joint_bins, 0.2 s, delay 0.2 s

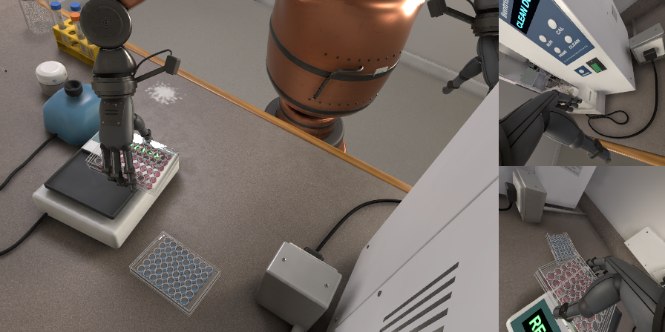R joints 43 48 -16 71 47 34 -65, 463 -581 123, -4 23 -97, 94 -33 -11, 81, tips 19 -4 104, 19 97 101, 2 85 105, -14 80 102. L joints -46 48 -22 94 -49 24 70, 547 -65 267, 0 0 -100, -100 0 0, 81, tips 13 10 103, 18 -89 104, 3 -89 105, -11 -90 102. Torso joints 293. Camera 890 -563 630, -59 25 -77, 24 96 13

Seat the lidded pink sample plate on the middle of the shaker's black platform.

135 139 126 106 127 138 135 215 128 128 128 128 128 128 128 128 128 128 128 128 128 128 128 128 128 128 128 255 128 128 128 128 128 128 128 128 128 128 128 128 128
